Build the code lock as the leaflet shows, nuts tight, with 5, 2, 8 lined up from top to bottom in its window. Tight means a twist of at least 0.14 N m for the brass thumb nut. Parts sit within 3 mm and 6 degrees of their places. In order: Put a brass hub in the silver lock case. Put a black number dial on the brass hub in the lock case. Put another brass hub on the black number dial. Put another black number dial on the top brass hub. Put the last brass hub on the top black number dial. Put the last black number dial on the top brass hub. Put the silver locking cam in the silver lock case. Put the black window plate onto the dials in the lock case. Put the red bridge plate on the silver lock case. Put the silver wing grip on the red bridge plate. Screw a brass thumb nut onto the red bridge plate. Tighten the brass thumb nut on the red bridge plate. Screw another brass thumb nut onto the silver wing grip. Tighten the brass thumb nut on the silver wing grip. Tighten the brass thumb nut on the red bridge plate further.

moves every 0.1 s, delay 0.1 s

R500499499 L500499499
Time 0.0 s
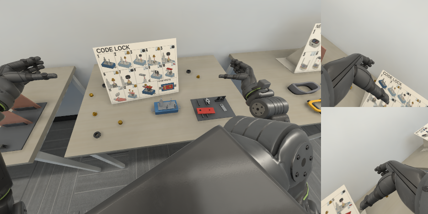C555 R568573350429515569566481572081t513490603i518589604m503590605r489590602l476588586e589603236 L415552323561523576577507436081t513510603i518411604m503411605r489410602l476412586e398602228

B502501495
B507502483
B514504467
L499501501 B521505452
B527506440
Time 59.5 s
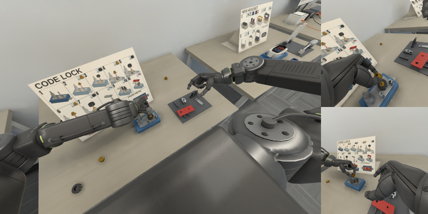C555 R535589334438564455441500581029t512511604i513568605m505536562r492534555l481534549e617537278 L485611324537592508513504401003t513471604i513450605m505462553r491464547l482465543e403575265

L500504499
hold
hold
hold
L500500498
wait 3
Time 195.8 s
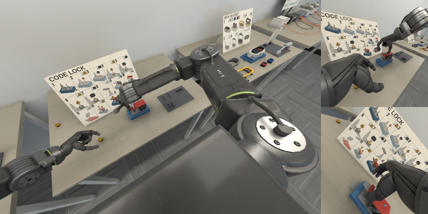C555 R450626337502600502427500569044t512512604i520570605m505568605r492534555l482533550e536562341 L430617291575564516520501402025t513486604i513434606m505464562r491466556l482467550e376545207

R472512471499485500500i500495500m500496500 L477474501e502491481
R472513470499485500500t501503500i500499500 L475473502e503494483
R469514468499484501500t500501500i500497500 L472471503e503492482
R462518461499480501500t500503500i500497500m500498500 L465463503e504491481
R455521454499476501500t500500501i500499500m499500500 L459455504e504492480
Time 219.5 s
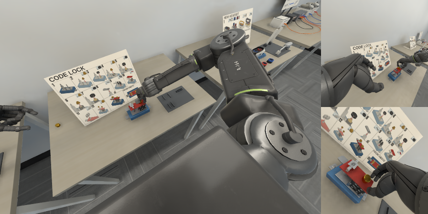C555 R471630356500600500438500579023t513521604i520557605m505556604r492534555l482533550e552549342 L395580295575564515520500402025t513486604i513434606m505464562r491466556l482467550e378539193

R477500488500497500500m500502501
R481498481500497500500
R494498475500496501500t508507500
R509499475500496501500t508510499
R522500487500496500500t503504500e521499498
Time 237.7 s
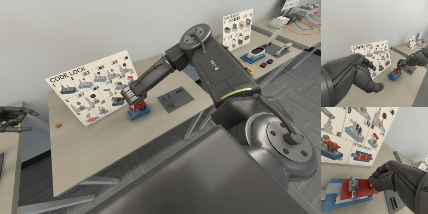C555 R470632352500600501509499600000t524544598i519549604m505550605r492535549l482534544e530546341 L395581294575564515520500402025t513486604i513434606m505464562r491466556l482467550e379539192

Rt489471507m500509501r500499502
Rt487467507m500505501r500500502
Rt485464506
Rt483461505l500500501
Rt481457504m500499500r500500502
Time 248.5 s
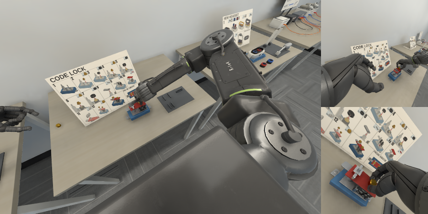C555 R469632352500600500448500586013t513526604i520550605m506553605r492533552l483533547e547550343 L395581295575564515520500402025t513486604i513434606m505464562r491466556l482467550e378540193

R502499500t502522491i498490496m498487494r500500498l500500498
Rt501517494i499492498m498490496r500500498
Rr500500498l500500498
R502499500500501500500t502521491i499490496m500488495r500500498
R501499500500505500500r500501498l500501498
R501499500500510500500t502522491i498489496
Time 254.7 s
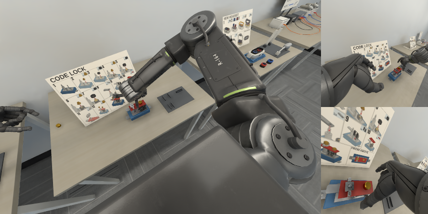C555 R470625352500600500508500600053t512495604i513584605m505537563r492534555l482533550e530539341 L395581295575564515520500402025t513486604i513434606m505464562r491466556l482467550e379539193

R499498498497488510500t500504501i500494501m500500499
R497498497496482514500t500512500i500488500m500500498r500500499l500500499
R496497496495478518500t500503500i500498500m500500499r500499500l500500501e549515505
R496497495495475520500t500501499m500500501e557525503
R496497496495474521500t500499500m500500501r500500501l500500501e557527500
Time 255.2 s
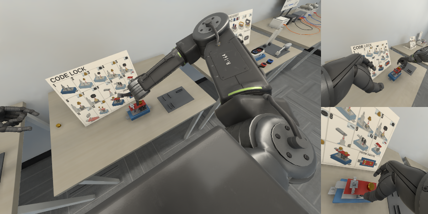C555 R467625350483598492484505599035t512506605i513571606m505537562r492533555l482533550e543543343 L395581295575564515520500402025t513486604i513434606m505464562r491466556l482467550e379539193

R496497497495473522500i500501500
R495497497495474521500
R495498497495476520500t500501500
R496498497496481516500
R498499498497486512500
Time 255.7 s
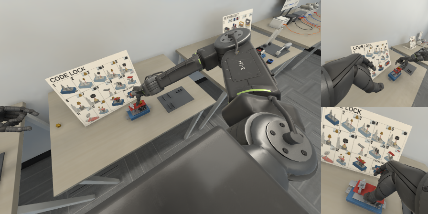C555 R464624349462590476450502587036t512506605i513572606m505537562r492534556l482533550e559549341 L395581295575564515520500402025t513486604i513434606m505464562r491466556l482467550e378539193

R499499499498491507500
hold
hold
R501499499
R501499499500500501500
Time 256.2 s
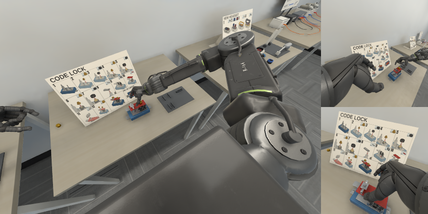C555 R463623348459587472443500582036t512506605i513572606m505537562r492534556l482533550e561550341 L395581295575564515520500402025t513486604i513434606m505464562r491466556l482467550e378539193

hold
hold
hold
R496505496
R492511493
R489516491
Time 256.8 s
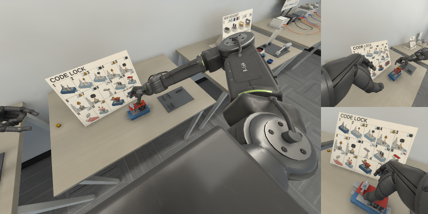C555 R462624348459586472443500582036t512506605i513572606m505537562r492534556l482533550e560552341 L395581295575564515520500402025t513486604i513434606m505464562r491466556l482467550e378539193

R490517492500501500500
R494516494
R498514497
R500509498
R501505499
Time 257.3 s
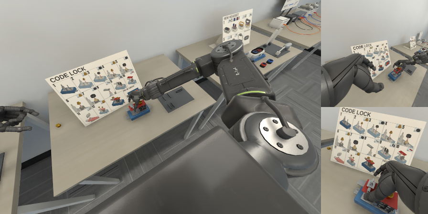C555 R459631346459587472444500583036t512506605i513572606m505537562r492534556l482533550e557558341 L395581295575564515520500402025t513486604i513434606m505464562r491466556l482467550e378539193

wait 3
Ri500499500
Rt500503500i500497500
hold
Ri500496500
Rt500503500i500496500
Ri500496500
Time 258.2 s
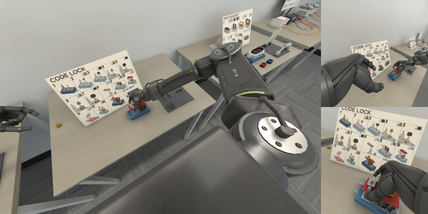C555 R459631346458587472444500583031t513509605i513569606m505537562r492534556l482533550e557558341 L395581295575564515520500402025t513486604i513434606m505464562r491466556l482467550e378539193

Rt500503500i500495500
Rt500503500i500495500
Rt500504500i500499500
Rt500504500
Rt500502499i500496499
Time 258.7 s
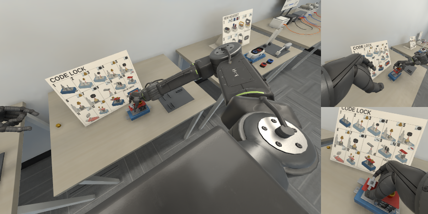C555 R459631346458587472444500583025t513513605i513566606m505537562r492534556l482533550e557558341 L395581295575564515520500402025t513486604i513434606m505464562r491466556l482467550e378539193

Rt501507499i501489498m500500499r500500499l500500499
Rt501512498i502483497m500500497r500500497l501500498
Rt501515497i502483496
Ri502483496m500500497l501500498
Rm500500497r500500498l500500498
Rr500500498l500500498
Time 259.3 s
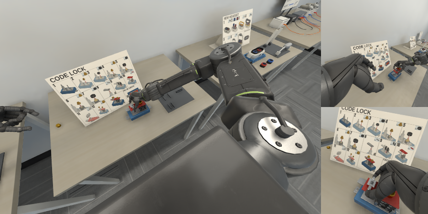C555 R459631346458587472444500583023t513514604i513563605m505537559r492534553l483533548e557558341 L395581295575564515520500402025t513486604i513434606m505464562r491466556l482467550e379539193

Rm500500497r500500498l500500498
hold
Rm500500498r500500498l500500498
Rm500500498r500500498
R501499499500499500500
R501499499500498500500m500501498r499501498l500501498
R501499499500497500500
R501499499500495500500
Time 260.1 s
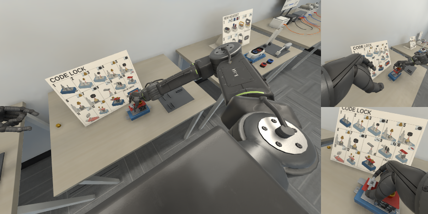C555 R459631346459587471443500582024t513514604i513563605m505537554r492534548l482534544e557558341 L395581295575564515520500402025t513486604i513434606m505464562r491466556l482467550e379539193

R501499499500495500500
R501499499500496500500
R501499499500497500500r500501499l500501500
hold
hold
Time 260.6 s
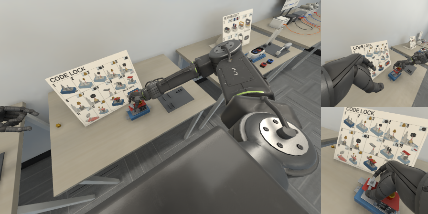C555 R459631346461587469439500579024t513514604i513563605m505538553r491535547l482535543e556556341 L395581295575564515520500402025t513486604i513434606m505464562r491466556l482467550e379539193

hold
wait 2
Rt501507499i500492499
Rt500501500i500499500
Rt500499500i500501500
Rt500498500i501501500
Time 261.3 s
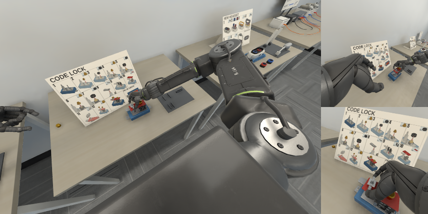C555 R459631346461587469438500579026t513513604i513565605m505538553r491535547l482535543e556556341 L395581295575564515520500402025t513486604i513434606m505464562r491466556l482467550e378539193

Rt500498500i500501500
Rt500497500i500502500
Rt500496500i500504500m500499503r500500502l500499502
Rm500499506r500499503l501498503
Rm500499506r500499506l501498505
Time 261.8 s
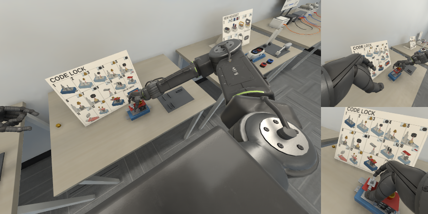C555 R459631346461587469438500579031t512509604i513569605m505537556r492535549l482534545e556556341 L395581295575564515520500402025t513486604i513434606m505464562r491466556l482467550e378539193

Rm500500505r500499505l500500503
Ri499500500m500500504l500500503
Rr500500502
Rr500500502
Rl500500501
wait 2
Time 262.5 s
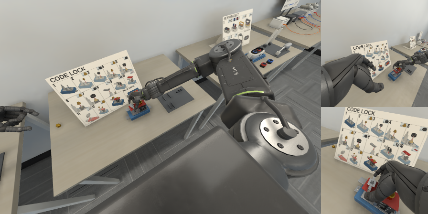C555 R459631346461587469438500579032t512508604i512570605m505537562r492534555l482533549e556556341 L395581295575564515520500402025t513486604i513434606m505464562r491466556l482467550e378539193

Lt500501500i500499500m500500501
Lt500506501i501493501m500499510
Lt500514501i504487501m499489529
Lt500520499i505481499m499463540
Lt500518498i505483498m500451532
Li504489498m501462515
Lm501478502
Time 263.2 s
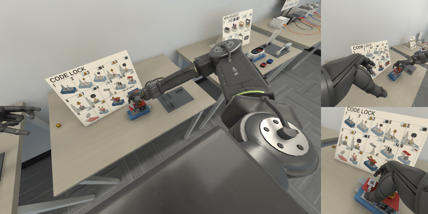C555 R459631346461587469438500579032t512508604i512570605m505537562r492534555l482533550e556556341 L395581295575564515520500402076t512507604i518413605m504425605r491466556l482467550e378539193

Lm501490499
hold
hold
hold
hold
hold
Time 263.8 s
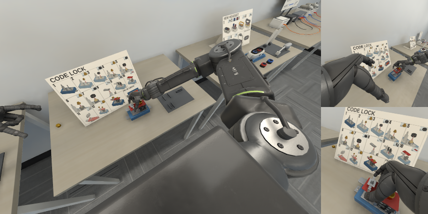C555 R459631346461587469438500579032t512508604i512570605m505537562r492534555l482533550e556556341 L395581295575564515520500402081t512510603i520411604m505410605r491466556l482467550e378539193

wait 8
L501498501501500500500
L502494506505500501500
L502488516511499502500
L501481528518497503500
L499473540524494504500
L496468549529490506500
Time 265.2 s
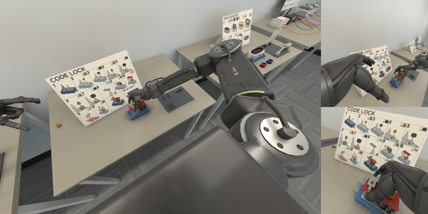C555 R459631346461587469438500579032t512508604i512570605m505537562r492534555l482533550e556556341 L395576303573563527521517404081t512510603i520411604m505410605r491466556l482467550e378540196

L489465556532484509500
L479467559531477511500
L467474557525470513500
Re499500499 L456486550516465514500e497529528
Re497498501 L446503539505462515500e500535525
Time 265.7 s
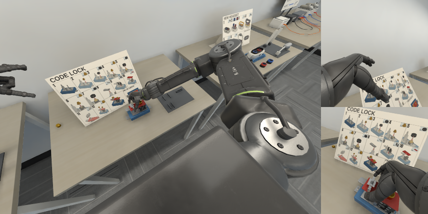C555 R459631346461587469438500579032t512508604i512570605m505537562r492534555l482533550e556556341 L384564327549554568541555427081t512510603i520411604m505410605r491466556l482467550e376547207

L443524524492463513500e501541521
L446545508479468510500e503545518
L456561492469476506500e505546515
L470572479463485502500e507545510
L486575469461496497500e509544506
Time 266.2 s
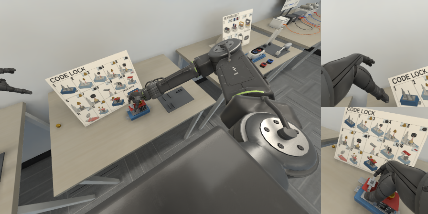C555 R459631345461587469438500579032t512508604i512570605m505537562r492534555l482533550e556556341 L363581331511577563562545435081t512510603i520411604m506410605r491466556l482467550e377563213

L499570463463505493500e510540502
L508561461468511491500e510535500
L514549463474514491500e509529498
L514535469481513492500e508523498
L512522478488510493500e506516499
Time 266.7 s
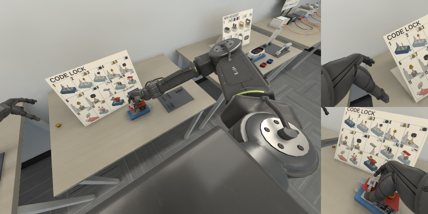C555 R459631346461587469438500579032t512508604i512570605m505537562r492534555l482533550e556555341 L365605316525594524555507417081t512510603i520411604m506410605r491466556l482467550e380576212

L508512487493507496500e504509501
hold
L502501497
hold
hold
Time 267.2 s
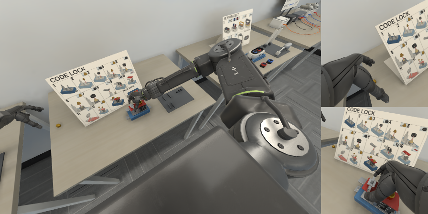C555 R459632345461587469438500579032t512508604i512570605m505537562r492534555l482533550e556556341 L367609313530594517550500414081t512510603i520411604m506410605r491466556l482467550e381579212

hold
R501490499 L496507502499498502500t500496501i500503501m500502500
R504480500500500501500 L491516505497496504500t500490501i500510501m500507500
R518472500499502503500 L483530509495494507500t500485501i500515501m500513500
R536470500497505505500 L476540512493492510500t500487500i500512500m500513500
R556473501496507508500e564491479 L470550516491490513500t500489500i500511500m500513500
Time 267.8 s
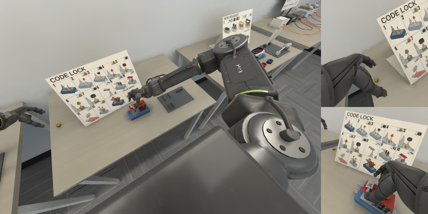C555 R464624346458585469440499580032t512508604i512570605m505537562r492534555l482533550e563552340 L362617315523596514555499416061t513496605i520425605m505422605r491466556l482467550e383581216

R569476501494509510500 L467555517490489515500t500488500i500512500m500512500
R577478501494510511500 L468555517490489515500t500493500i500511500m500512500
R579480501493510511500e582504444 L470551515491490514500t500494500i500505500m500505500
R578480500493510511500e577509435 L476539512493492512500t500497500i500502500m500505500
R576481500493510511500e568511429 L483528508495494509500t500496500i500502500m500501500
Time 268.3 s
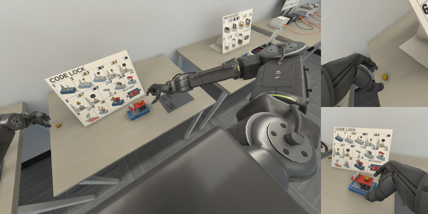C555 R492615347443576469452499588032t512508604i512570605m505537562r492534555l482533550e595552322 L348638321505600503566499425037t513485605i520436605m505435605r491466556l482467550e388586232

R572481499494510511500e557508429 L490516504497496506500t500499500i500501500m500502500
R567483500495509510500e543505434 Lt500496500i500503500m500502500
R554486500496507508500e530503446 Lt500501500i500499500m500501500
R540489500497505506500e520503459 L499501500500500501500i500499500
R523493500498503504500 L500500500t500501500i500499500
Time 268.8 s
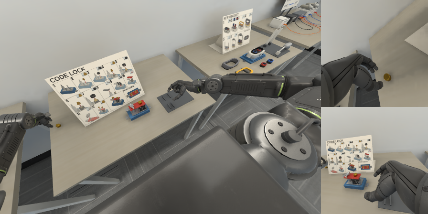C555 R517608347430566472463500593032t512508604i512570605m505537562r492534555l482533550e612554297 L345642323500600500569500427034t512484605i520438605m505438605r491466556l482467550e389587237

R511496500
hold
hold
hold
hold
hold
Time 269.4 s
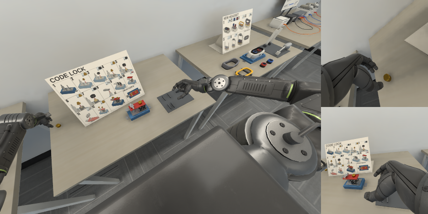C555 R520607348429564472464500593032t512508604i512570605m505537562r492534555l482533550e614555293 L345642323500600500569500427034t512484605i520437605m505438605r491466556l482467550e390587236

hold
hold
R499499498 L498500499
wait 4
L503506501
L506514503
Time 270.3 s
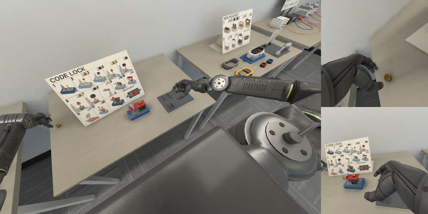C555 R519607347429564472464500593032t512508604i512570605m505537562r492534555l482533550e614555293 L345643323500600500569500427034t512484605i520437605m505438605r491466556l482467550e390587237

L507520504
L506521503
L504519502
L502516500
L501510500500500500500
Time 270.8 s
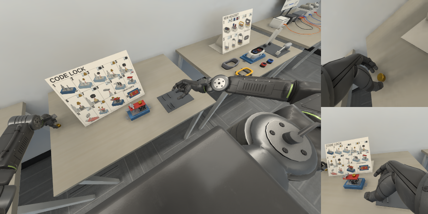C555 R519607347429564472464500593032t512508604i512570605m505537562r492534555l482533550e614555293 L347650324500600500569500427034t512484605i520438605m505438605r491466556l482467550e393590240

hold
hold
hold
hold
Lt500494500i500505500m500505500
hold
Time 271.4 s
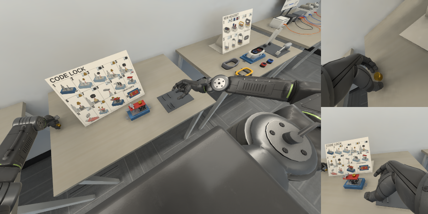C555 R519607347429564472464500593032t512508604i512570605m505537562r492534555l482533550e614555293 L347652325500600500569500427032t513483605i520438605m505438605r491466556l482467550e394590241

Li500506500
Lt500495500i500506500m500505500
Lt500495500i500506500m500505500
Li500506500m500505500
Lt500500499i500501500m500505500
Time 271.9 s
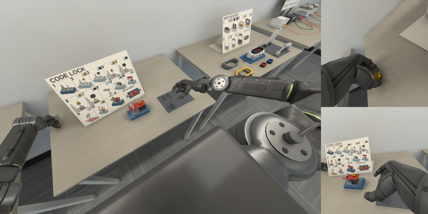C555 R519607347429564472464500593032t512508604i512570605m505537562r492534555l482533550e614555293 L347652325500600500569500427018t512476605i520446606m505446605r491466556l482467550e394590241

Lt500498499i500502499m500501500
Lt501492498i499504499m500501499r500500499
Lt501487497i499506498m500502498r500500498l500500498
Lt501489498r500500497l501500498
Lm500504499
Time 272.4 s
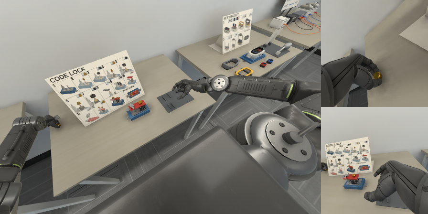C555 R519607347429564472464500593032t512508604i512570605m505537562r492534555l482533550e614555293 L347652325500600500569500427015t512475604i520447606m506447605r491466554l482467548e394590241

Li499506498r500500498l501500498
Lr500500498
Lr500500498l500500498
hold
L501498499t502490497r500500498l500500498
L501492499
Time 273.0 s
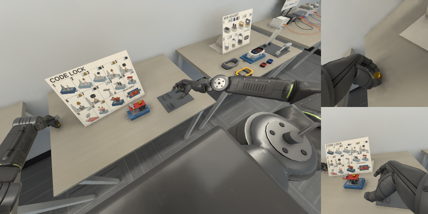C555 R519607347429564472464500593032t512508604i512570605m505537562r492534555l482533550e614555293 L347652325500600500569500427015t512475605i520447605m506448605r492467551l482467546e394590241

L500485498
L500479498r500499498l500499498
L500477498
L501482499
L500489499
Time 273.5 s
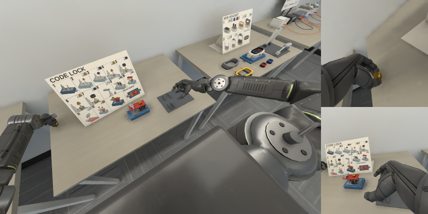C555 R519607347429564472464500593032t512508604i512570605m505537562r492534555l482533550e614555293 L347646325500600500569500427015t512475604i520447605m506447605r492466548l482466543e391588239

L500495499
Lr500499499l500499500
hold
hold
L509495498
L519490497
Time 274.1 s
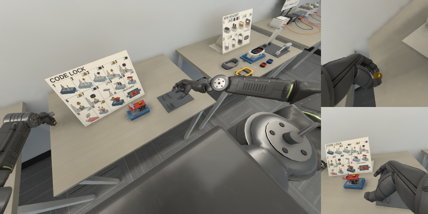C555 R519607347429564472464500593032t512508604i512570605m505537562r492534555l482533550e614555293 L347644325500600500569500427015t512475604i520447605m506447605r492465547l482465543e391588238

L535482496
L548476495i499507498m499504498r500499500e493502479
L560470494t502489497e494501480
L566468494t502488497i499508498m499505498e495500484
L570466494
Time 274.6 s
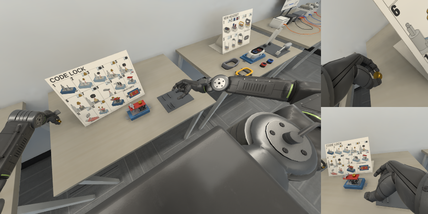C555 R519607347429564472464500593032t512508604i512570605m505537562r492534555l482533550e614555293 L363636323499600501569501427015t512474604i521447605m505448605r492464547l482465543e389589230

L571466494501500499500i498508498e498498497
L572466495e494487505
L574468498e486466516
L575472502e482441531
L575477505500500499500e486425544
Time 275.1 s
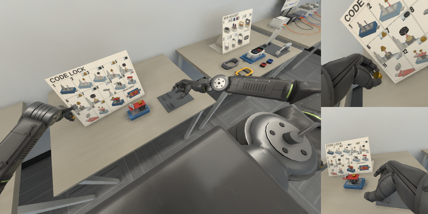C555 R519607347429564472464500593032t512508604i512570605m505537562r492534555l482533550e614555294 L392623323499600502569502427014t513474605i520447606m505448605r492464547l482465543e385581233

L574482508e498423554
L572487511e513430561
L571492516499500500500e528441566
L571496522e539453566
L571501527500500501500e552461566
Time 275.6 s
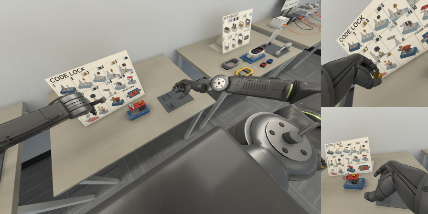C555 R519607347429564472464500593032t512508604i512570605m505537562r492534555l482533550e614555293 L423617328500600503568502427014t513474605i520447606m505449605r492464547l482465543e390555257

L570505530e562465563
L567508532501500500500e569467557
L562509531e566480546
L551509526502500500500e552500532
L539510519e535518520
